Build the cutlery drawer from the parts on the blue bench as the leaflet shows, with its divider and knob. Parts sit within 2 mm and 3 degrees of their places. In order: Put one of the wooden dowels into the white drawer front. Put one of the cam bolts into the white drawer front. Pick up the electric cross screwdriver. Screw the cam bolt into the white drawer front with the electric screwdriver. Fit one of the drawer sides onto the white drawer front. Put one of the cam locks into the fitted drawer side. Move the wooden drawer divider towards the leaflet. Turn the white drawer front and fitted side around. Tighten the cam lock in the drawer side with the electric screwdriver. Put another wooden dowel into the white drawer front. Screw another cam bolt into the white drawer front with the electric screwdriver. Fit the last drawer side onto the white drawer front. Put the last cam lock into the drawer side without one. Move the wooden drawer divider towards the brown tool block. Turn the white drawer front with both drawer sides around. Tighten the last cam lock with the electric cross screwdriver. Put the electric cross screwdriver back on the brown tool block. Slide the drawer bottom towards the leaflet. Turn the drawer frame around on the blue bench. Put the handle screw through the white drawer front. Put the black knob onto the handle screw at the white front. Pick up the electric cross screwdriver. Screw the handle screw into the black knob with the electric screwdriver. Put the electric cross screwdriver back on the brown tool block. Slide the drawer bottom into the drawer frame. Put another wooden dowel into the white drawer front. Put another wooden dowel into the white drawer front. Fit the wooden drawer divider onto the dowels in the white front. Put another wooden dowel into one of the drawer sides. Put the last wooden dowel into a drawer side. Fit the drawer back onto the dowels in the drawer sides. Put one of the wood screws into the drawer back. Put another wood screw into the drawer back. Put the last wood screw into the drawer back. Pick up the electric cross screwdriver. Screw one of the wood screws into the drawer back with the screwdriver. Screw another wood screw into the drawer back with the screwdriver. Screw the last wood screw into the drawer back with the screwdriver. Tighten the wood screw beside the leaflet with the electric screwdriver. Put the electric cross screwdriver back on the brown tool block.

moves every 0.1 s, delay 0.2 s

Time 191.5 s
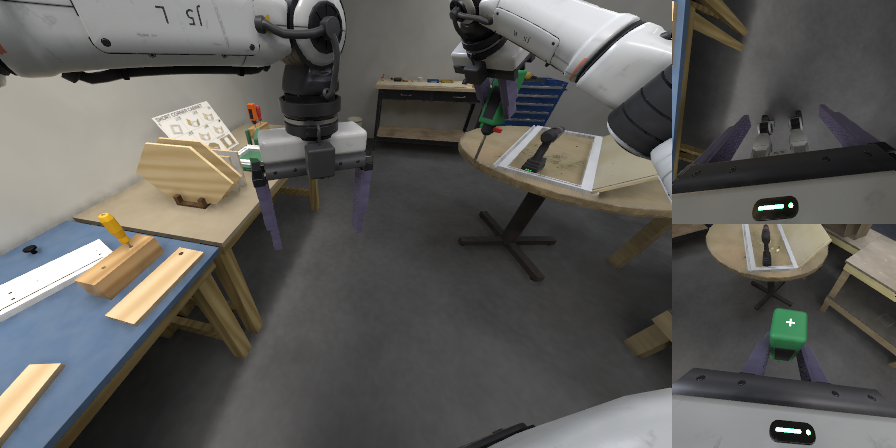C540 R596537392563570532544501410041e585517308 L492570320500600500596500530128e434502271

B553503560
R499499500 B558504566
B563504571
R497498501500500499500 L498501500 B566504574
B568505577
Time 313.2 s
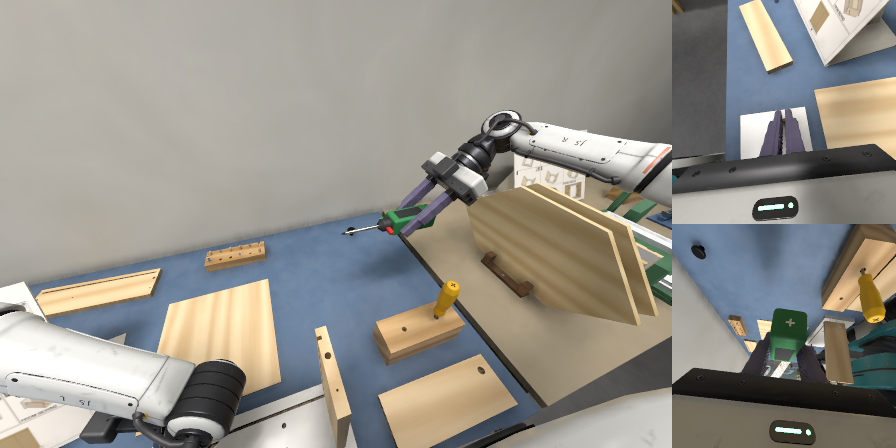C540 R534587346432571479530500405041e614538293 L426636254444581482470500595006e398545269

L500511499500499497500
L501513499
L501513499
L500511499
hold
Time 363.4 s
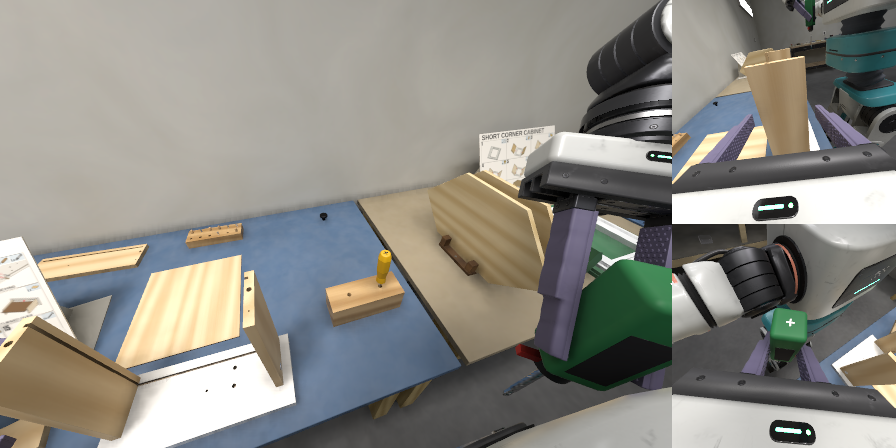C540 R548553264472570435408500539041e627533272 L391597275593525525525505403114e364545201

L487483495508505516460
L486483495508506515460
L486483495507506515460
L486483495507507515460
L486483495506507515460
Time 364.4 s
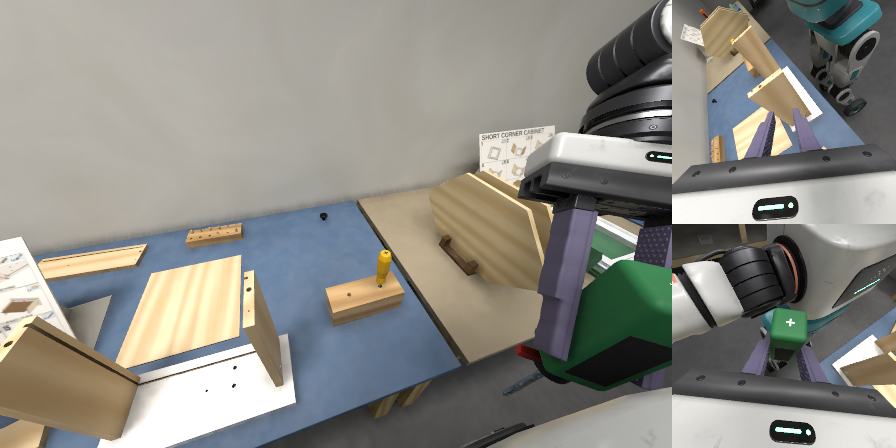C540 R548554264472570435408500539041e627533272 L375578269570569519489537408013e365540192

L500491499504510515500
L508494501503510515500
L514498504503511514500
L518501506502511514500
L520502506502511514500
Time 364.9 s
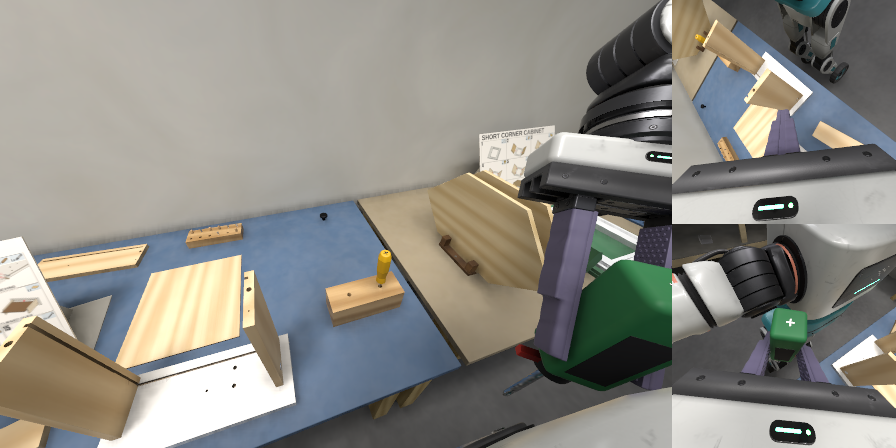C540 R548554264472570435408500539041e627533272 L375572269551585514462537415000e365538193

L520502506502512514500
L520501505501512513500
L520501505500512513500
L520501506499512513500
L520501506499512513500
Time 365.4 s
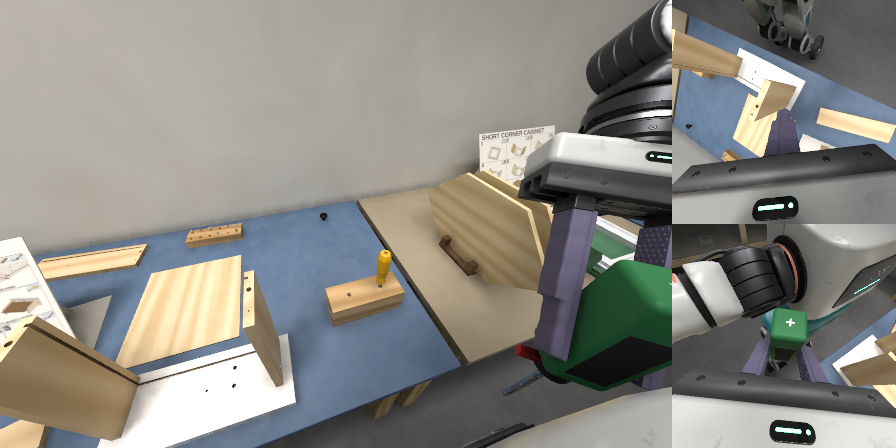C540 R548554264472570435408500539041e627533272 L386573272529595508435525428000e365536197

L520501506499513513500e501485520
L519501505498512512500e502483520
L516504504498510510500
L511508503498508507500
L506509502499504504500
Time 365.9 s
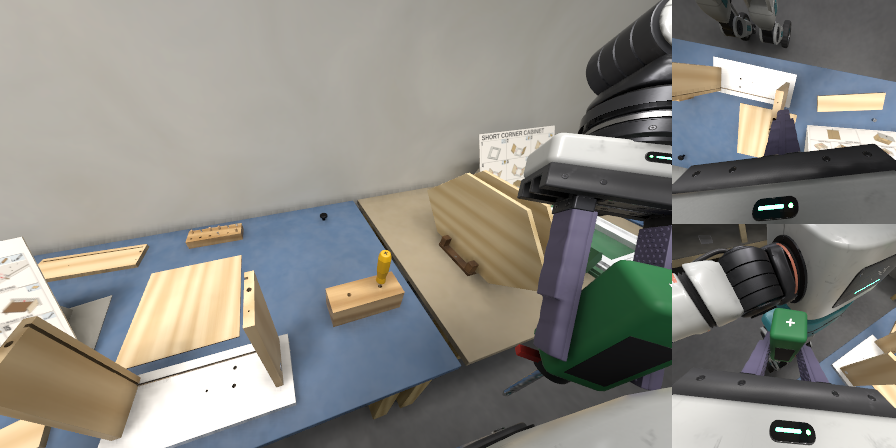C540 R548554264472570435408500539041e627533272 L396574275505600501417505445000e366528208

L502508500
L500507499
L500509498499500499500
L500512498
L499514498
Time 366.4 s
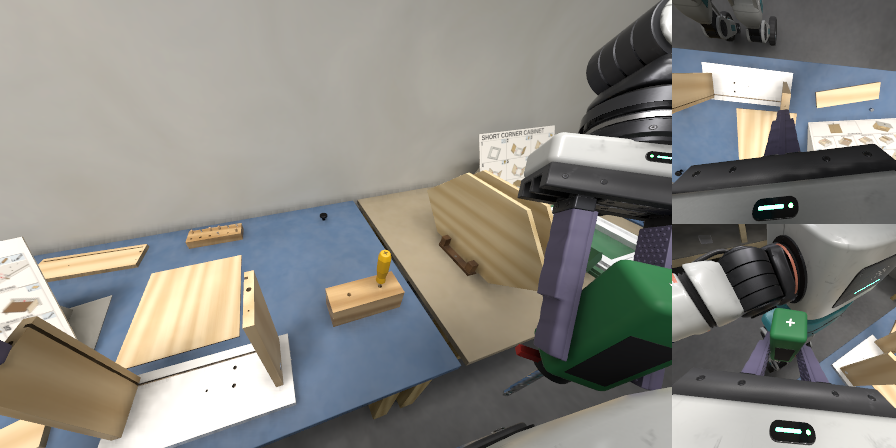C540 R548554264472570435408499539041e627533272 L399577276500600500414500450000e366528211

hold
hold
hold
L499522497497500500500
L499528496
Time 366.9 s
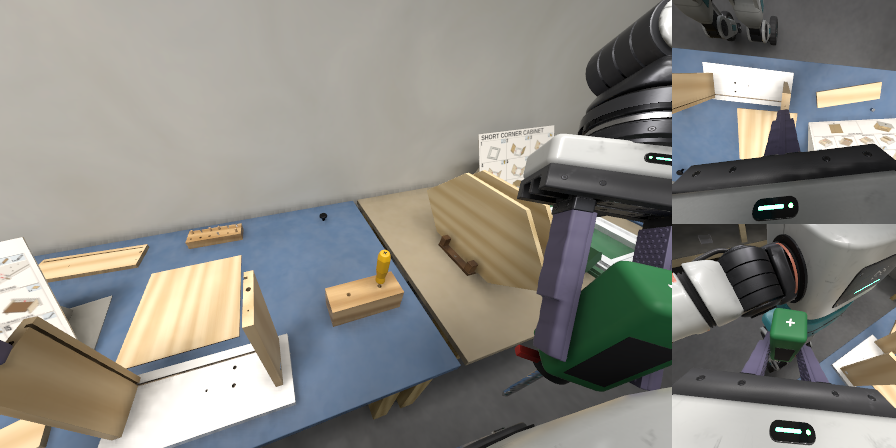C540 R548554264472570435408499539041e627533272 L398577276500600501414500450000e365528210

L499521497
L498513498498500499500
L498507499
L499503500
L500502500
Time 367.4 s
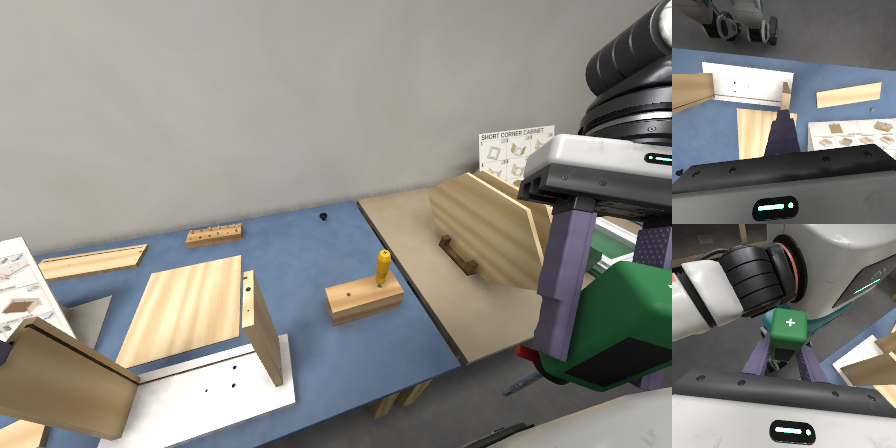C540 R548554264472570435408500539041e627533272 L399577276500600500414500450000e366528210

L500502499500500500500
hold
hold
L500501500
L499498500
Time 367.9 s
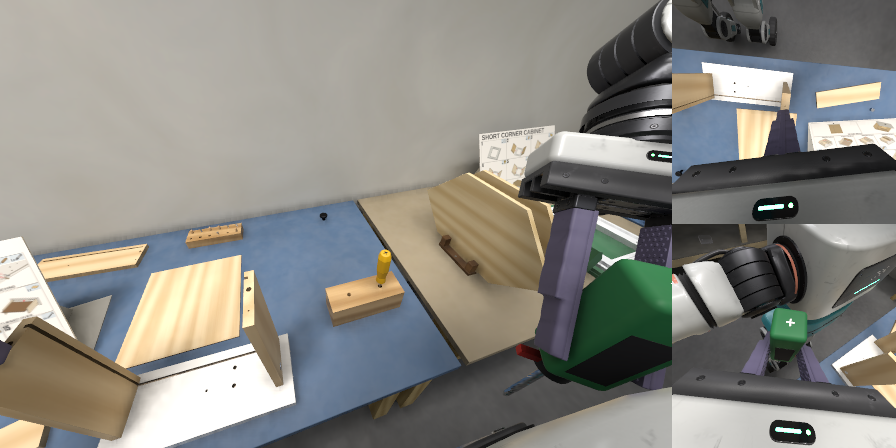C540 R548553264472570435408500539041e627533272 L399577275500600500414500450000e366528211

L498488500
L494480499500502500530
L480483496499508502500
L466489493498514504500
L458494492498517505500
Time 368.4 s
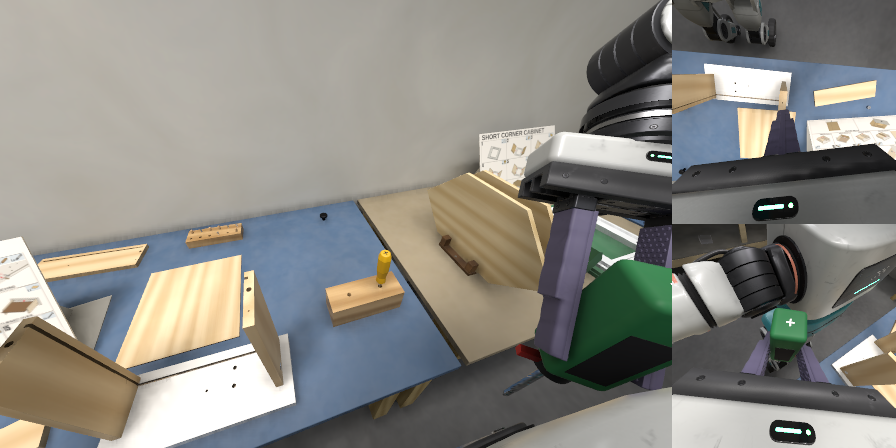C540 R548554264472570435408500539041e627533272 L394570275499600499411499455002e366527210

L457496492497517505500
L457496491497517505500
L457495492497518505500e500500490
L457496492497517505500e501496490
L458497492496517505500e501496491
